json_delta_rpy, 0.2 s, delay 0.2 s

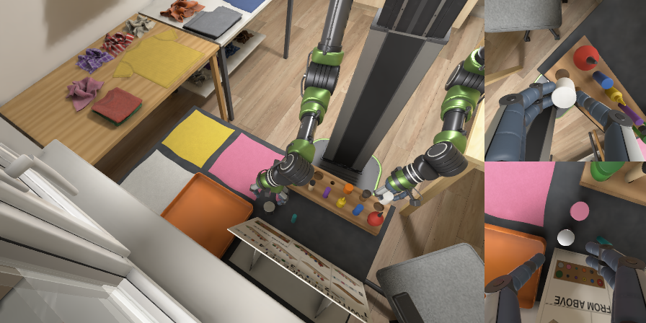R 582 -219 134, 1 0 -100, -23 97 0, 62, tips 0 -40 145, 12 39 147, -12 39 146. L 401 143 132, -1 1 -100, 57 -82 -2, 28, tips 0 22 145, 12 -22 146, -12 -22 146. Base. Camera 933 -79 1000, -43 -29 -85, -46 88 -7

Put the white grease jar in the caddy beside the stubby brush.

{"left": {"position": {"x": 0.0, "y": 0.0, "z": -17.6}, "rotation": {"roll": 0.1, "pitch": -0.1, "yaw": 0.0}, "grip": 0.10}}
